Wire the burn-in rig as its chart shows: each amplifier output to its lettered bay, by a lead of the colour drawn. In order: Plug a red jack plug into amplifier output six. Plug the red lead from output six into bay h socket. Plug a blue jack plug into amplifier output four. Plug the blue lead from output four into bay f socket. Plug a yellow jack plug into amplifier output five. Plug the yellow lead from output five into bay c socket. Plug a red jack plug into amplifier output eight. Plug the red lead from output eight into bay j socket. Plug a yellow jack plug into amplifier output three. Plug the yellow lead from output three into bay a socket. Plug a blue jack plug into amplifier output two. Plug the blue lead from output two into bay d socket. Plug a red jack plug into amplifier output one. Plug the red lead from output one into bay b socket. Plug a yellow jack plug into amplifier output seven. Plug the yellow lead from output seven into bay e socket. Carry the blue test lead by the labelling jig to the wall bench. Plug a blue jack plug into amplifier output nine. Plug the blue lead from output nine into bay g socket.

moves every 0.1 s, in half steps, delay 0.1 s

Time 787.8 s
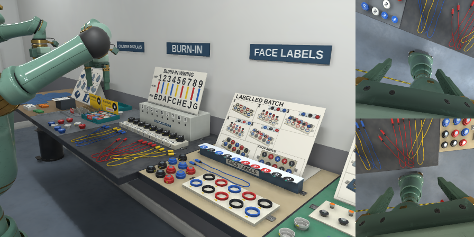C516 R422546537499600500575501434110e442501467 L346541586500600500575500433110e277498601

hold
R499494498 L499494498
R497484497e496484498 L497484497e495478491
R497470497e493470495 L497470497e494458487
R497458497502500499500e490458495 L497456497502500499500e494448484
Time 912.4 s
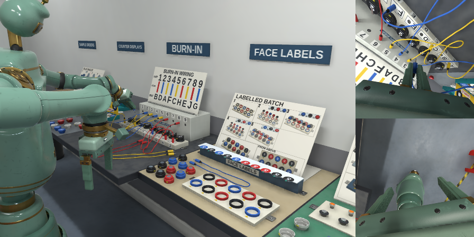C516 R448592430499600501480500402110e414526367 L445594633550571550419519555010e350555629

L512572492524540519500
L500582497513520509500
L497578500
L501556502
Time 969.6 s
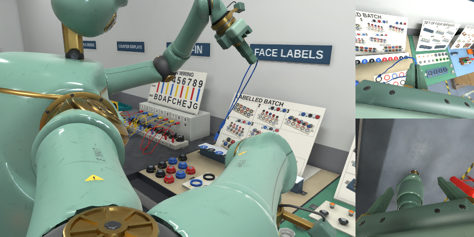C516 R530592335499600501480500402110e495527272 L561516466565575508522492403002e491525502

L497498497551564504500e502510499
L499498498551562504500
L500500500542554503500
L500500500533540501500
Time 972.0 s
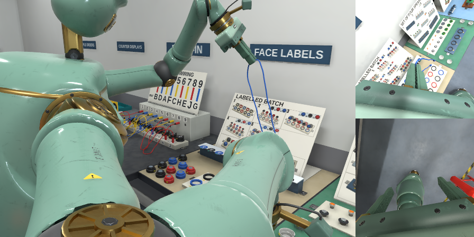C516 R528592337499600501480501402110e492527276 L559516468567574504460541418002e489529505

B490528500
B489533500
B487537501
B485541501
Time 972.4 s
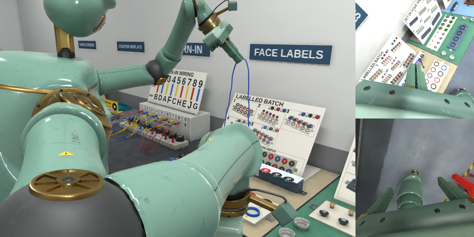C516 R519592348499600501480501402110e482527287 L549516480567574504460541418002e479529516

B485545500
B484548500
B483550500
B482552500
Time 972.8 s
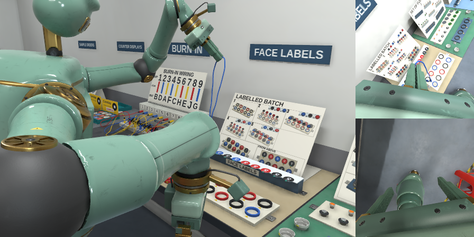C516 R503592368499600501480501402110e468527305 L534516499567574504460541418002e465529534

B481553501
B481554501
B482553500
B482553500
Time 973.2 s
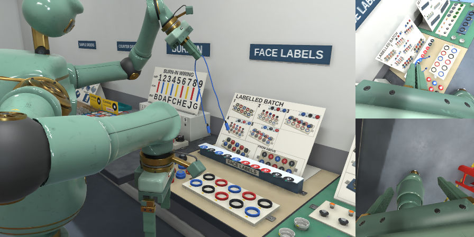C516 R489592385499600501480500402110e452527324 L519516516567574504460541418002e448529553

B482552501
B483549501
B484547500
B485543500
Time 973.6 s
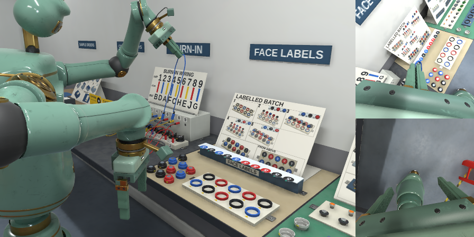C516 R473592403499600501480500402110e437527342 L503516535567574504460541418002e433529571

B486540500
B488535500
B490531500
B491526501
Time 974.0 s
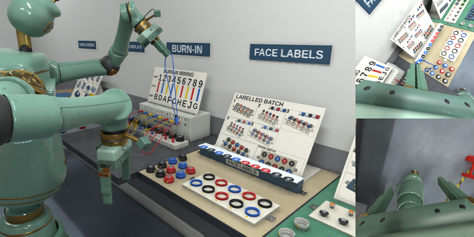C516 R462592417499600501480500402110e427527355 L492516549567574504460541418002e422529584

B493520501
B495514500
B497509500
hold
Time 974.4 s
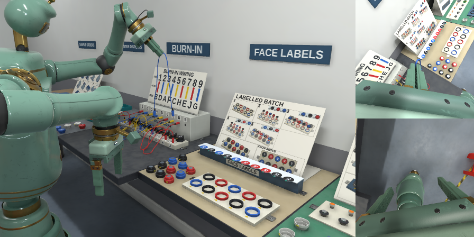C516 R456592424499600501480500402110e422527361 L486516555567574504460540418002e418529590

hold
hold
hold
hold
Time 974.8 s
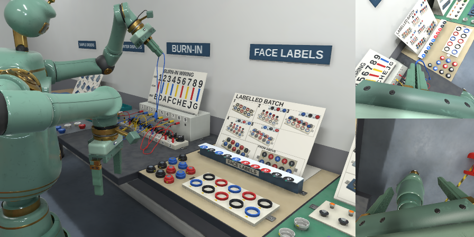C516 R456592424499600501480501402110e422527361 L486516555567574504460541418002e417529590

hold
hold
hold
hold
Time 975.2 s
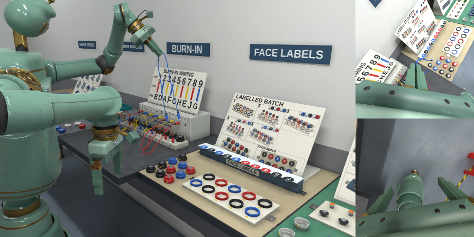C516 R456592424499600501480500402110e422527361 L486516555567574504460541418002e417529590

hold
hold
hold
hold
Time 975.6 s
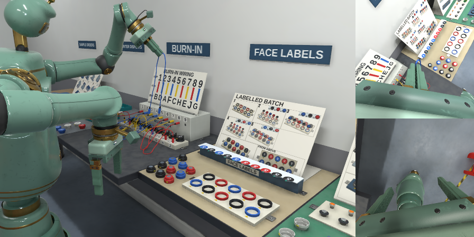C516 R456592424499600501480500402110e422527361 L486516555567574504460541418002e417529590

hold
hold
hold
hold
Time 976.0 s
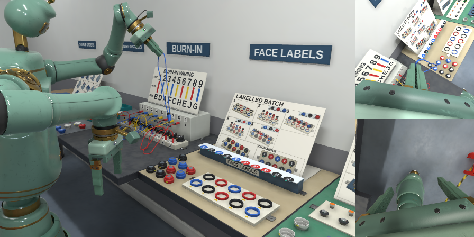C516 R456592424499600501480500402110e422527361 L486516555567574504460541418002e417529590

hold
hold
hold
hold
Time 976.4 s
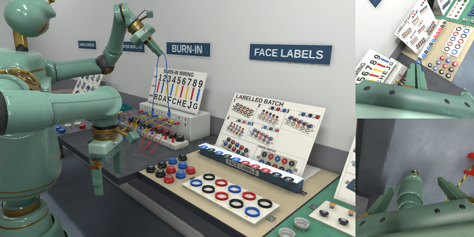C516 R456592424499600501480500402110e422527361 L486516555567574504460541418002e417529590

hold
hold
hold
hold
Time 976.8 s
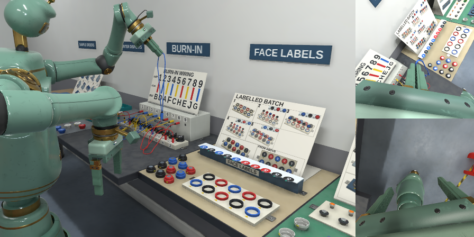C516 R456592424499600501480500402110e422527361 L486516555567574504460541418002e417529590

hold
hold
hold
hold
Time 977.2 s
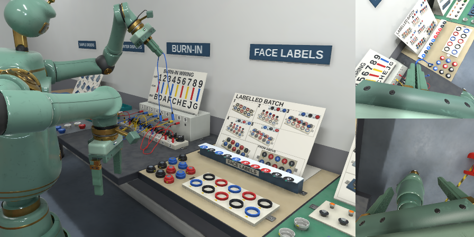C516 R456592424499600501480500402110e422527361 L486516555567574504460541418002e417529590

hold
hold
hold
hold
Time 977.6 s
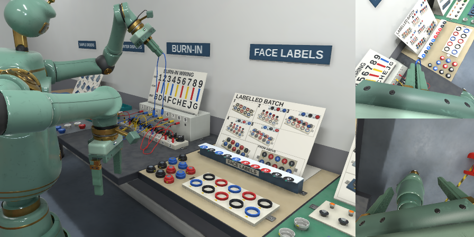C516 R456592424499600501480500402110e422527361 L486516555567574504460541418002e417529590

hold
hold
hold
hold
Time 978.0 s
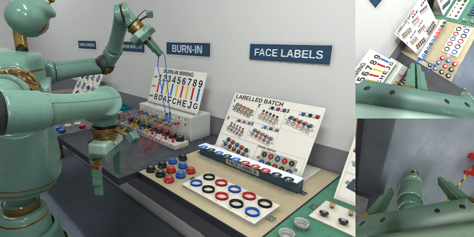C516 R456592424499600501480500402110e422527361 L486516555567574504460541418002e417529590

hold
hold
hold
hold
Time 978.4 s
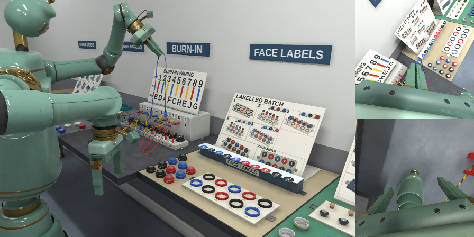C516 R456592424499600501480500402110e422527361 L486516555567574504460541418002e417529590

hold
hold
hold
hold
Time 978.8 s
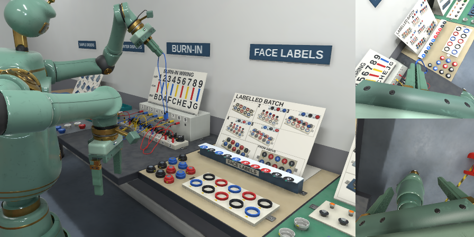C516 R456592424499600501480500402110e422527361 L486516555567574504460541418002e417529590

hold
hold
hold
hold
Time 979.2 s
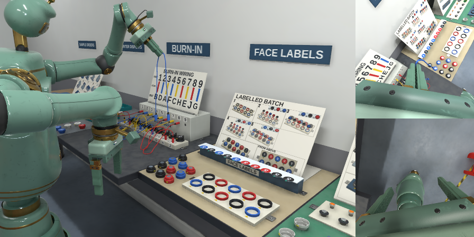C516 R456592424499600501480500402110e422527361 L486516555567574504460541418002e417529590

hold
hold
hold
hold
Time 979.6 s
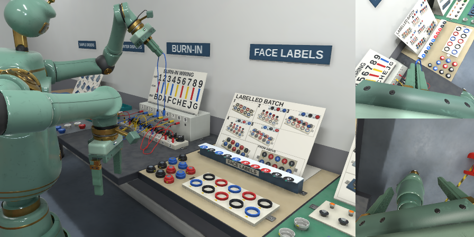C516 R456592424499600501480500402110e422527361 L486516555567574504460541418002e417529590

hold
hold
hold
hold
